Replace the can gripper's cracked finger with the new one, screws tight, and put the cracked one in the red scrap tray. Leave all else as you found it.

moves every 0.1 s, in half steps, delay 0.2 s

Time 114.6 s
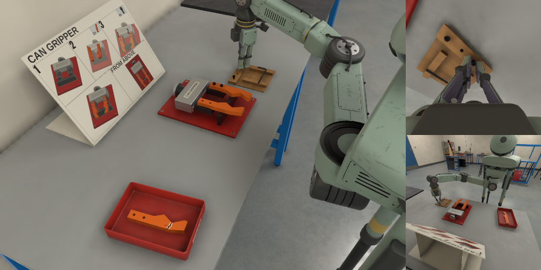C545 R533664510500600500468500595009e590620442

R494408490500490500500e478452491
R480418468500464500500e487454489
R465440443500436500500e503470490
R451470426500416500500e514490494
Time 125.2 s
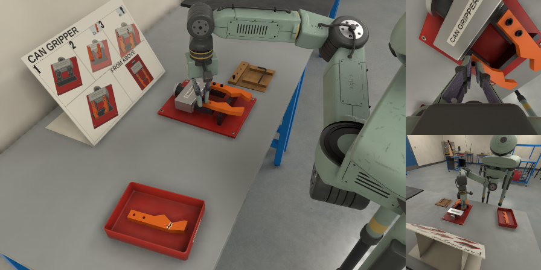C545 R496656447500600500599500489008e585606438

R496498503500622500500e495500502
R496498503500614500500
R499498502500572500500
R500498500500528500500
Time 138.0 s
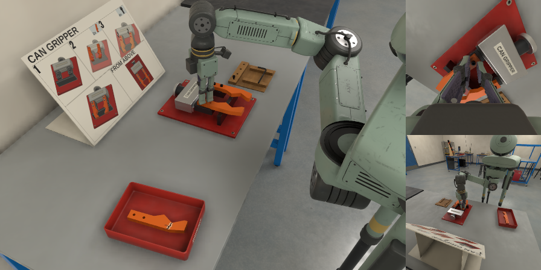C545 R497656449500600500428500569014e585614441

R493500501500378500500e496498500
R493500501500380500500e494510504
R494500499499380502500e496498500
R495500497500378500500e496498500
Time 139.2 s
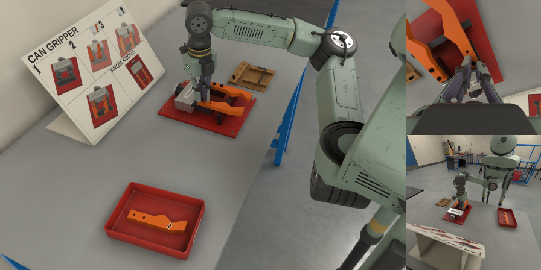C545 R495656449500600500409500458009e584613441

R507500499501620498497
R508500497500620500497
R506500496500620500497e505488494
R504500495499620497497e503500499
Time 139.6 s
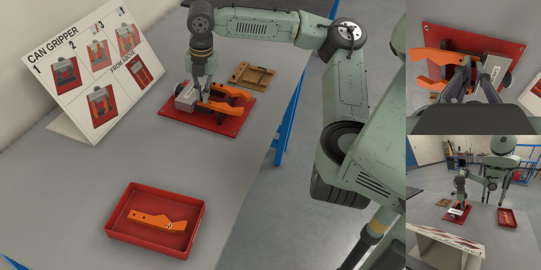C545 R497656449500600500411500545009e586606438

R504500495498620499497e503500499
R503498493500620500500e502502501
R501498494500620500497
R501498494498620499500e497502501
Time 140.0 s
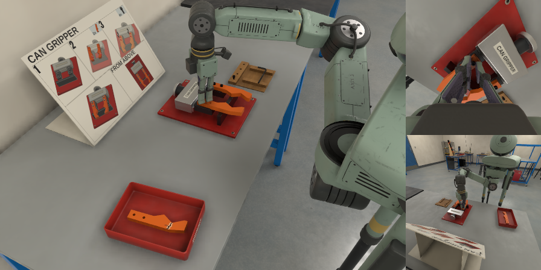C545 R497656448500600500490500600009e587605438

R499498493498622499500e497502501
R498498495500622500500e496504503
R496498494500622500500
R495498496500624500500e495502502
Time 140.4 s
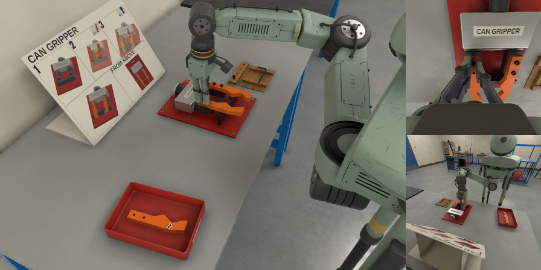C545 R497656447500600500571500570009e586605438

R495498497498622499500
R496498500498620499500e492504503
R496498500500622500500e495502502
R495498502500620500500e496506503
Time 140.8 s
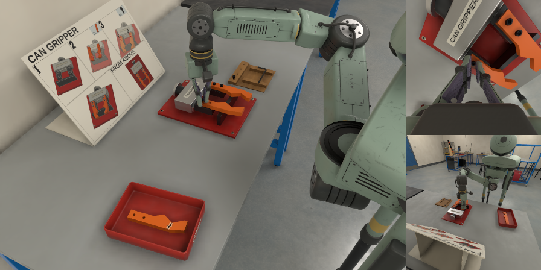C545 R496656447500600500600500499009e585605438

R496498503500622500500e496500500
R496498503500612500500
R499498502500574500500
R501500498500482500500e499504502
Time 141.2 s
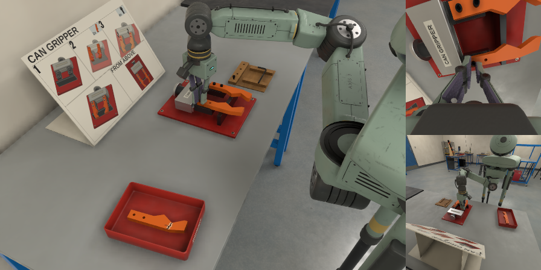C545 R495656447500600500554500416009e584604438

hold
hold
hold
hold
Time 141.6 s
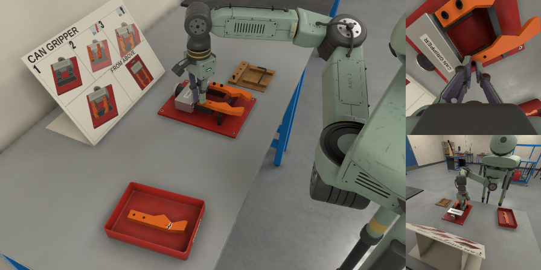C545 R495656447500600500560500420008e584605438

R500500500500500500505
hold
hold
hold
R500498500
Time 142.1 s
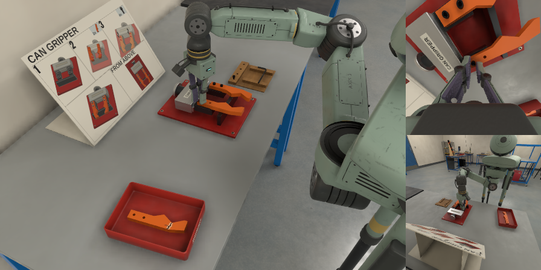C545 R495656447500600500560500420014e584605438

R500488500
R503476504500496500500
R512460517500486500500
R523452535500472500504
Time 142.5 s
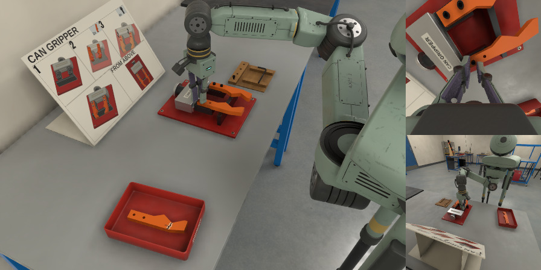C545 R495653447500600500561500421014e584604438

R538468560500452500500
R550492580500434500505e526528506
R559508590500424500500e531534506
R561510594500422500503e526534506
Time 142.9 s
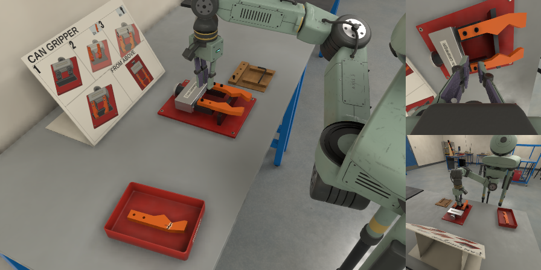C545 R502647459500600499584500445019e588607438

R560508593500422500500e519532507
R560512596503420499503e515524505
R557520590503424499500e514506498
R555532584503428499500e512506499
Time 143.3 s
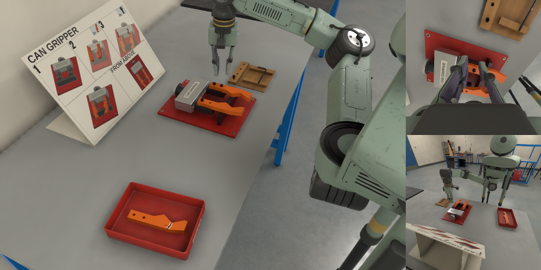C545 R517649481500600499600500506025e592613439

R540550564502448501500e513520502
R524564538502470501500
R510556516503484499500
R503534504
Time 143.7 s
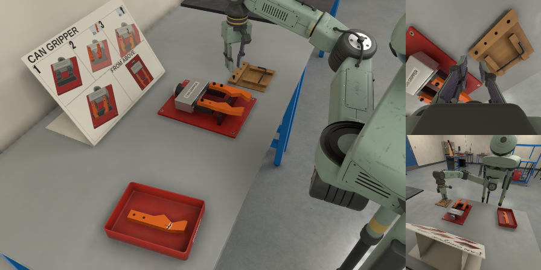C545 R524659492499600499593501537025e595618440

R498516499
hold
hold
hold
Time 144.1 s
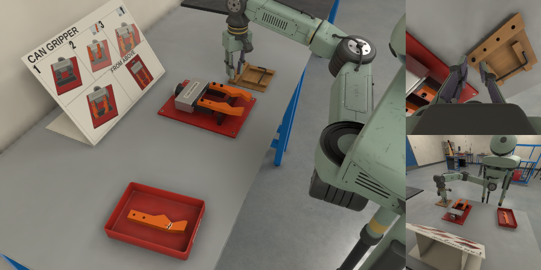C545 R525664493500600500592500540025e596620440

R502508501500502500496
R502516501500502500493
R502522501
R501520498
R501512498
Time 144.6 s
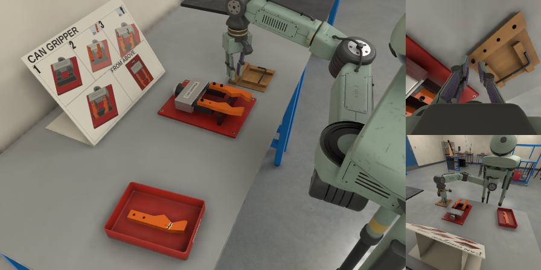C545 R525666493500600500592500539018e596622440

hold
hold
R500500500500500500489
hold
hold
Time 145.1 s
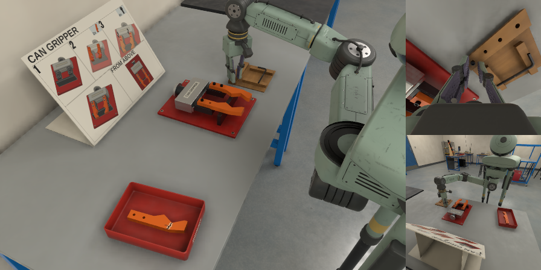C545 R525668493500600500592500539018e597623440

hold
hold
hold
R500500500500500500497
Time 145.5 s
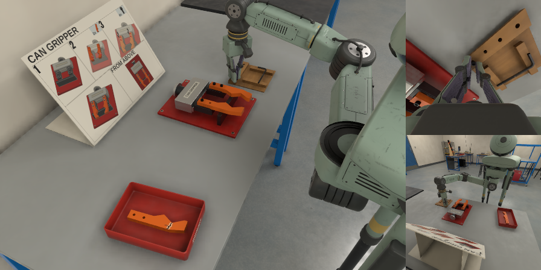C545 R525668493500600500592500539009e597623440

hold
hold
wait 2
R500488500
R500476500
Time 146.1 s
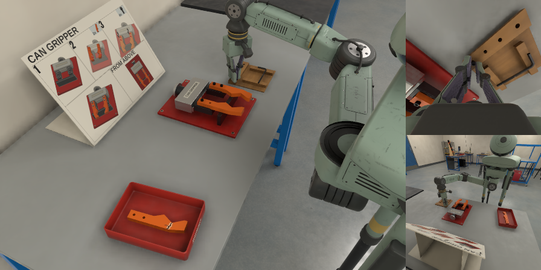C545 R525668493500600500592500539008e597623440

R500462500e493472497
R500448500
R498424499500496500500
R495408491500488500500
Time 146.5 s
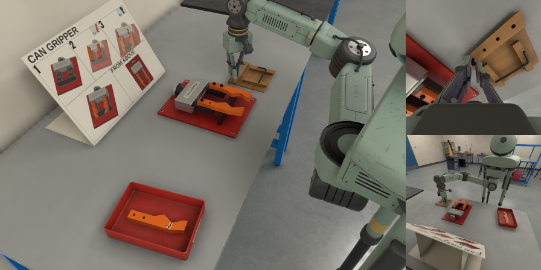C545 R525662493500600500592500539008e596618440

R488416474500462500500
R477440456500432500500e492474494
R471474444500410500500e499488497
R470492437500400500500e505484494
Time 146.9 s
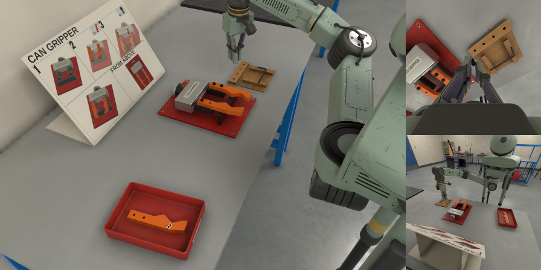C545 R522643488500600500578500563008e593611439

R469500432498394499500e505488494
R467500431498394499500e497500501
R466502433500394500500e497500501
R466502433500392500500e496492498
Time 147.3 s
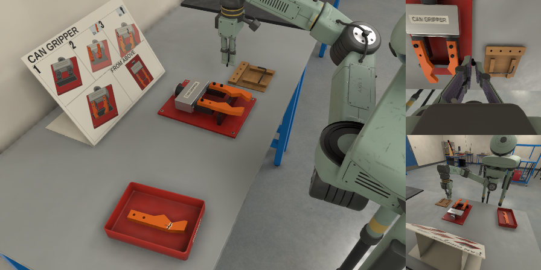C545 R517642476500600500523500597008e593609438

R466500433498394499500e490500502
R466500433498396499500e486508506
R469502436497400501500e488494501
R472504442497408501500e488494501
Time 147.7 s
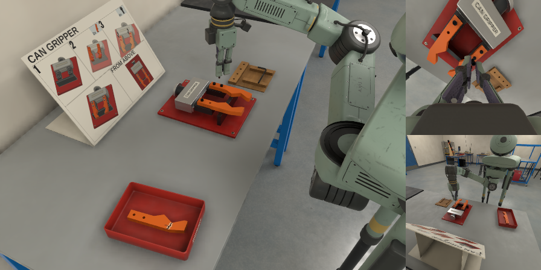C545 R508643460500600500440500580008e591609438

R478516454500426500500e488512507
R482532464500444500500e490526511
R492536480498468499500
R497530492
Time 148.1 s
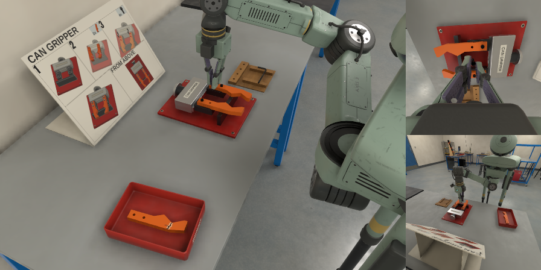C545 R504645450500600501408500539008e589611439

R498518499499498502500
hold
hold
hold
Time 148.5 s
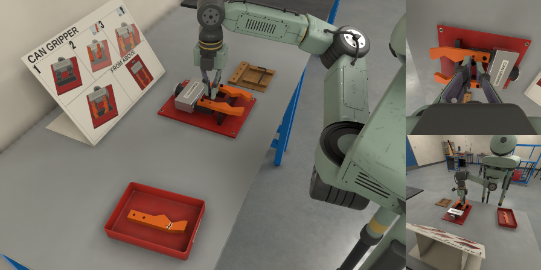C545 R503650448500600500404500530008e589614440

hold
R499504497
R497506492
R497508492501498498500
R497508496
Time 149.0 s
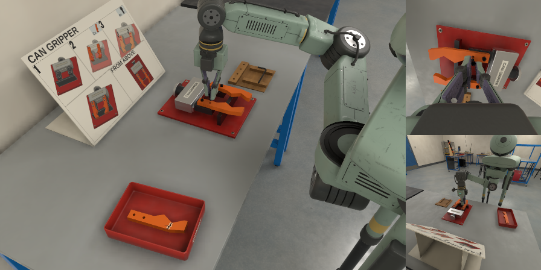C545 R502651447500600500405500530008e589614440

R500510500
R502512501
R503512499
R500510500
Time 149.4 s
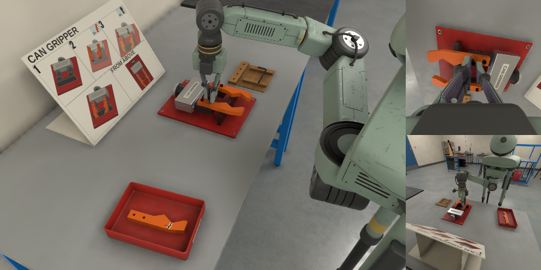C545 R502653447501600500404501529008e589615441

R500510500
R500510500
R500508500
hold
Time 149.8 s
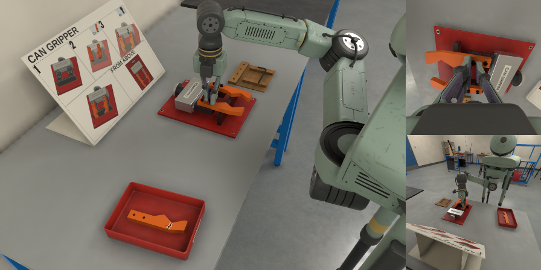C545 R502655447500600500404500529008e589616441

R500500500
hold
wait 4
R505500498499550502500e512470488
R507498495499600502500
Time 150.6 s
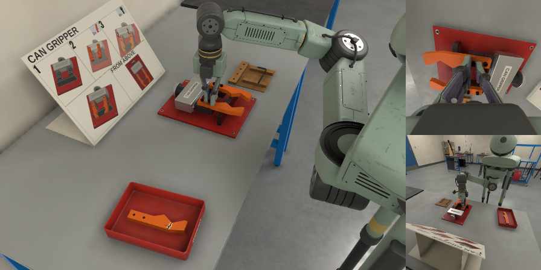C545 R502656447501600500404500529008e589617441

R508498493500622500500e517452479
R506498492498622499500e512452479
R506498492498620499500e508464484
R503498493498622499500e503490495
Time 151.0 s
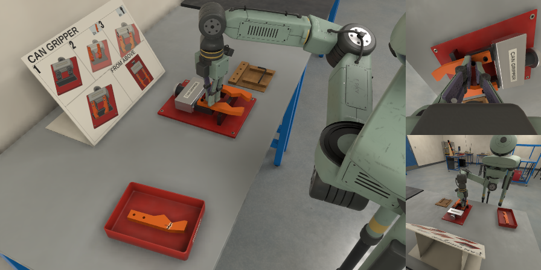C545 R503656446500600500444500583008e593607437

R502498492498622499500e498498499
R500498491498624499500e497500501
R499498493499620497500e496494498
R498498495498604499505e495512506
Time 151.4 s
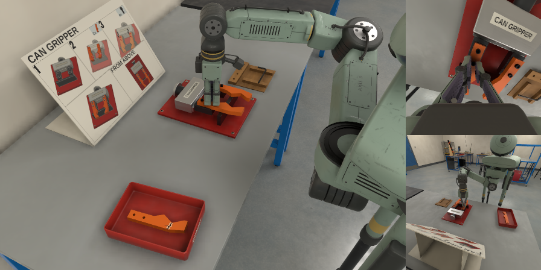C545 R503656445499600500541500591008e593605436

R501498498500524500500
R503498504500432500500
R502502505500388500500
R501502507500380500500e494534513
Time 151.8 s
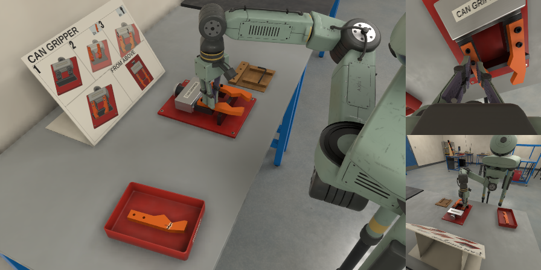C545 R503655444500600500565500576013e592610438

R501500507500380500500e499504502
R499500506500378500500e498496499
R497500505502378501500e499492497
R496500505502378501500e494508504
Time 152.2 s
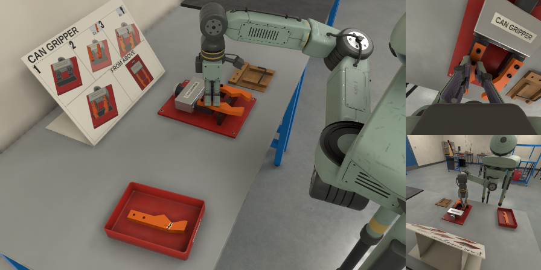C545 R504655446500600499483501599013e592614440

R496498505500378500500e496496500
R494500504500392500494e496496500
R500500500500478500500
R504500497500568500500e510474489
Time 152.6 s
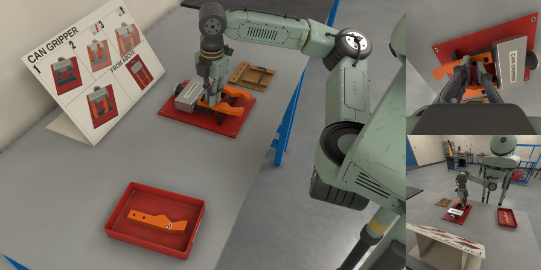C545 R503655447500600499413500549013e591614440

R507500495500612500500
R507500495500622500500e511458481
R505500494498624499497e507468486
R503500493499624497500e503484493
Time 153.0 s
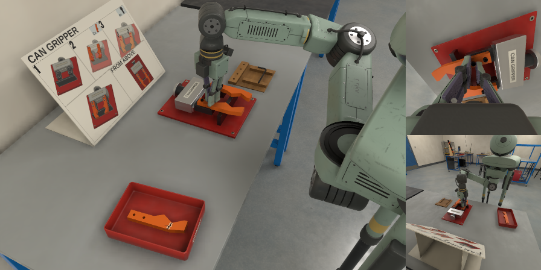C545 R503656446499600500454500589009e593608437

R503500493499624497500e499494497
R502500492498624499500e501496498
R499500493498624499500e498506504
R499500493498608499505
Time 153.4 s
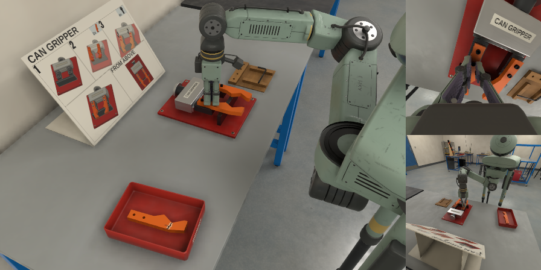C545 R503656445499600500529500596009e593605436

R501500498498524499500
R506500501501434498500
R504500506500388500500
R501502507500380500500e494546517
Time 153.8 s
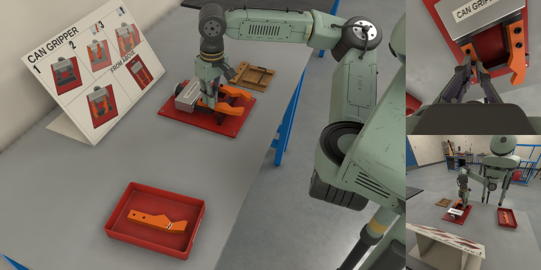C545 R503655444500600500565501576014e593609438

R501502507500378500500e494522508
R500500504500376500500e497502501
R497500505500378500500e498496499
R496500505502378501500e496496500
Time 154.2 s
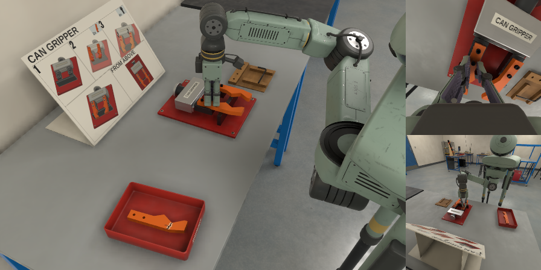C545 R504656446500600499472501596014e592615440

R496500505502380501500e494506504
R496500503500394500494e496490498
R499500502500480500500e505472489
R503498499500568500500e510458483
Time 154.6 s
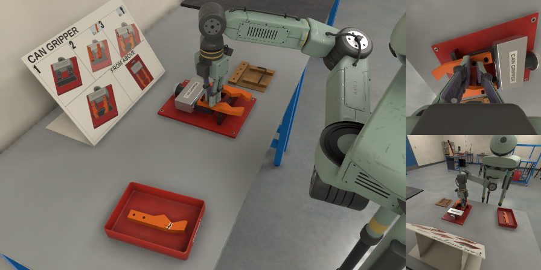C545 R503656447500600499409500542013e591614440

R507500495500612500500
R507500495500624500497
R505498494498624499500e506484492
R503498493499622497500e502490496
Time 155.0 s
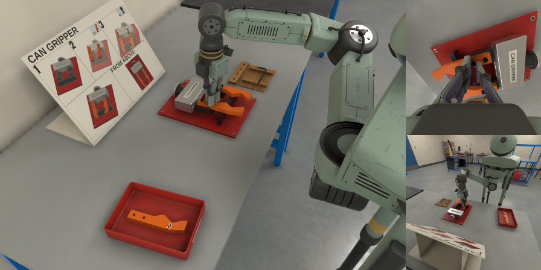C545 R503656446499600500444500583009e593606437

R502498492499622497500e498496499
R502498492500622500500e499494497
R499498493500624500500e498498499
R500498496498606499505e497502501
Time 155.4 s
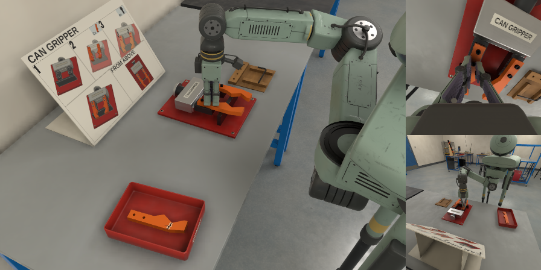C545 R503656445500600500530500596009e593605436

R501498498498524499500
R504498502500434500500
R503500504500388500500e496544518
R504502506500380500500
